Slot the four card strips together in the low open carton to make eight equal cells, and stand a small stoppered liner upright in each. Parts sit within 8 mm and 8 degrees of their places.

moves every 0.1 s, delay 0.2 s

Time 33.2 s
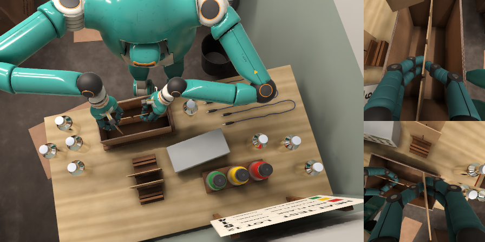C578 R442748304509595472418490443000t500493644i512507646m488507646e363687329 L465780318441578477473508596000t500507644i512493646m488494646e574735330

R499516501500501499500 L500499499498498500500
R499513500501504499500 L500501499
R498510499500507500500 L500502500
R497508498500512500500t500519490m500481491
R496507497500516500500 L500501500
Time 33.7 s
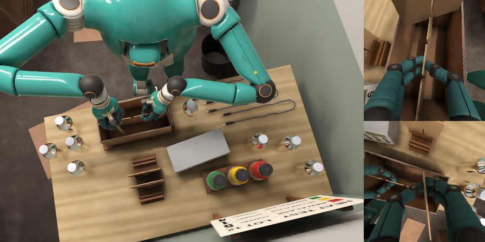C578 R441756305509595471415492448000t500493644i512507646m488507646e362691329 L465779318442577474472510595000t500507644i512493646m488494646e574735330

R496506497500517500500
R496507497500517500500
R496510498500515500500
R497513499500511500500e504504496
R498519499500507500500e505507495
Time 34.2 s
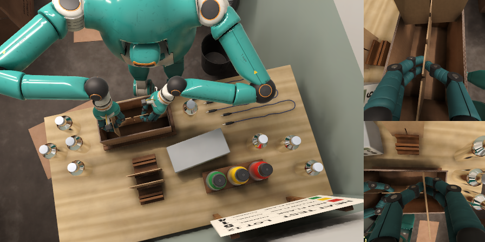C578 R439760304501595470404493474000t500493645i512506646m488507646e365693326 L465780318442577475472510595000t500507644i512493646m488494646e574735330

R499525499500504500500e504513495
R499529500
R500528500
R500527501 Lt500481490i500518492
R500523500
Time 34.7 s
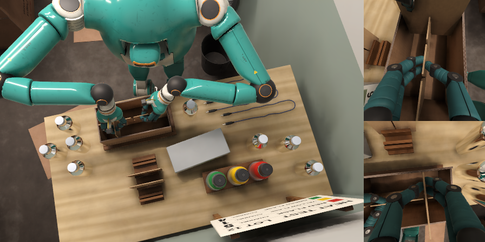C578 R438774303498596471402493484000t500493645i512506646m488507646e367701323 L465780318442577474472510595000t500507644i512493646m488494646e574735330

R500518500
R500513501
R500507500
hold
hold
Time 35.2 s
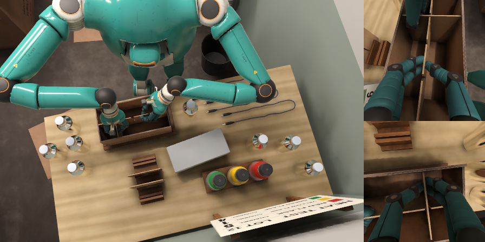C578 R438782303498595470402493484000t500493645i512506646m488507646e368706323 L465780318442577474472510595000t500508645i512494647m488494646e574735330

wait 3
L499499499
hold
hold
R500504500t500514492i500486493m500486493 L499499499t500485492i500513493m500514493
R500503500t500505498i500495498m500495498 L499498499t500495498i500505498m500505498
R500502500t500499500i500501500m500501500 L499497499t500501500i500499500m500499500
R500500500t500498500i500502500m500502500 L499497499t500502500i500498500m500498500
R500494500t500497500i500503500m500503500 Lt500503500i500497500m500497500
R500486500t500496500i500504500m500503500 L500499500t500504500i500496500m500496500
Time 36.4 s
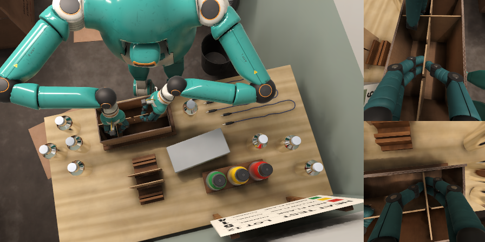C578 R438782303498595470402493484000t500492645i512507647m488509647e368706322 L465779318442577475471510595000t500509645i512493647m488493646e574735330

R499481500500495500500t500487500i500512500m500511500 Lt500512500i500487500m500487500
R499479500500490500500t500486501i500514500m500513500 L501499501t500513500i500486500m500486500
R497476498500486499500e486480512 L500494500
R496473495500483498500 L500486499m500494500
R494473493500482498500t500498500 L499477498501500497500
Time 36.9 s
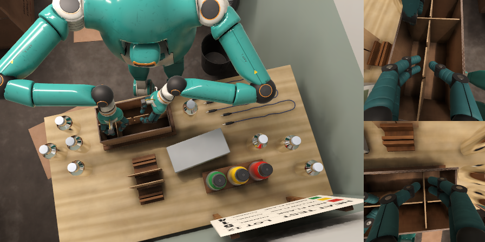C578 R438774303500595470403493476020t500480645i512518647m488518647e365702324 L465778318442577474472510595021t500520645i512482647m488482646e574735329

R492475491501482499500 L499472493502500495500
R490476488501482499500 L497473478502501492500
R489479485500482498500 L495478464503501490500
R486482483500482498500 L492488456503500491500
R484484482501482499500 L492499453502500492500
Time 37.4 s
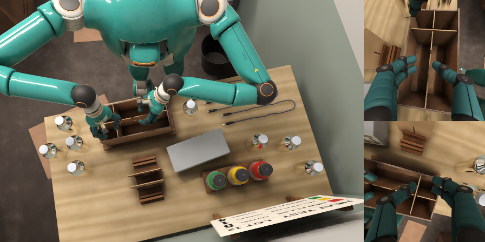C578 R435760299513595473416496446031t500475646i512524647m488524647e356693334 L464766313447582476473510596031t500525645i512476647m488477647e570723324

R483484479501482499500 L493507452502501492500
R482485477500482499500 L493509451502500493500
R482487477500482499500 L492509450502500493500
R482487477500482499500 L492509451502500493500
R481487476500482499500 L493509451502500493500
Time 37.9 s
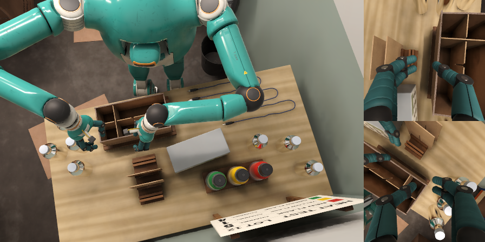C578 R426750289524595480439498421031t500475646i512524647m488524647e350691341 L460765287460590481475509596031t500525645i512476647m488476647e556716317

R481487476500482499500 L493509453501500493500
R482487477500482498500e506500493 L494507462501500494500
R483487478500482499500 L496505472500500496500
R486489482500486499500 L499503485499499498500
R491493487500490499500 L500501495499499499500
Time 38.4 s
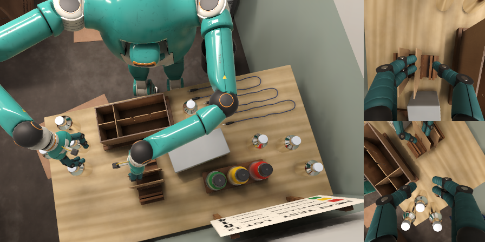C578 R415742275533594491473500404031t500475646i512524647m488524647e352692339 L455769261472595485477508597031t500525645i512476647m488476647e532715312

R495497493500495500500
hold
R499500500
hold
R500500500
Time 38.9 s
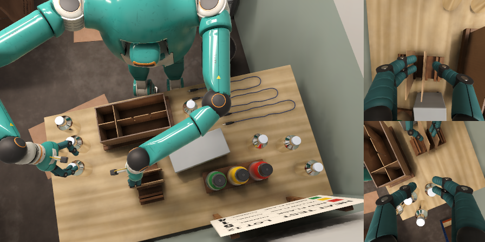C578 R411739270534594496485501401031t500475646i512524647m488524647e354693336 L455769258474595484477510597031t500525645i512476647m488476647e531715312

hold
hold
hold
L501500501
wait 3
L501506499t500496500i500505500m500505500
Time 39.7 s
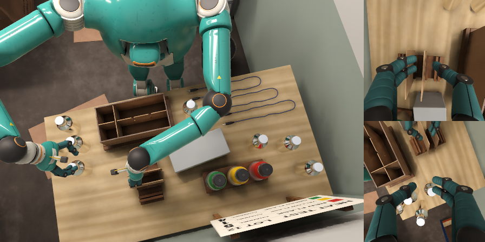C578 R411739270534594495485501401031t500475646i512524647m488524647e354693336 L456770259474595484476510597031t500525645i512476647m488476647e531715312

L502511498
L502515498500499500500t500496500i500505500m500505500
L501516499t500496500i500506500m500505500
L500516500t500496500i500505500m500505500
L500513500t500496500i500506500m500505500
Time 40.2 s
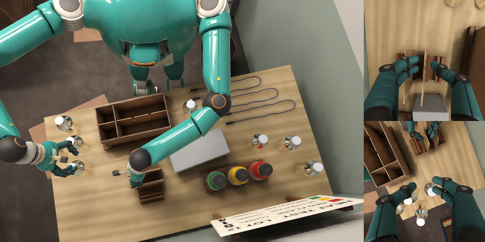C578 R411739270534594495485501401031t500475646i512524647m488524647e354693336 L456775258474595484476510596023t500521645i512481647m488481647e531717312

L501510500t500496500i500506500m500505500
L501506500t500496500i500506500m500505500
L500503500t500496501i500506500m500505500
Lt500496501i500506500m500505500
Lt500495500i500506500m500505500
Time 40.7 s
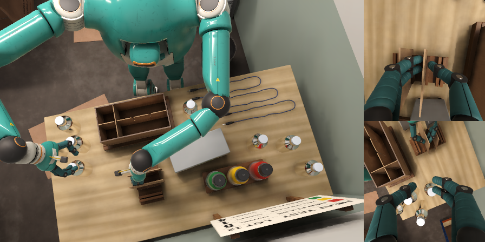C578 R411739270534594495485501401031t500475646i512524647m488524647e354693336 L457780258474595484475510596009t500515645i512490647m488488647e531721313

Lt500494500m500505500
Lt500498499i500502499m500502500
Lt500491496i500508496m500506497
Lt500483490i500515492m500512493
L500499500t500477487i500519490m500516491
